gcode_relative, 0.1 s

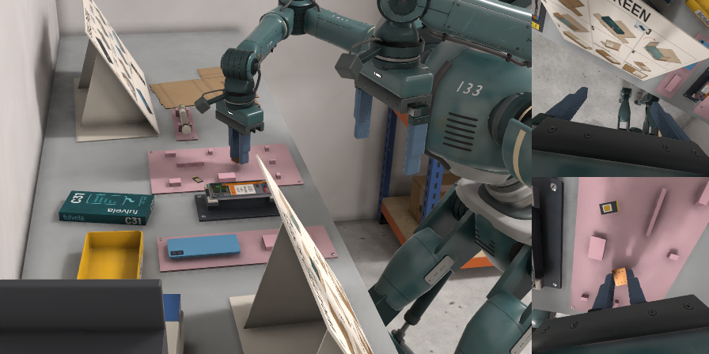R 389 -328 816, -1 -1 -100, 22 -98 0, 22. L 442 273 1113, 0 0 -100, 0 -100 0, 110. Base. Camera 1015 1062 1570, -39 -79 -47, -90 43 2

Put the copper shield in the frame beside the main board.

T1 G91 G1 X10.2 Y13.3 Z8.9 A-0.2 B-0.2 C-2.9 S19.4
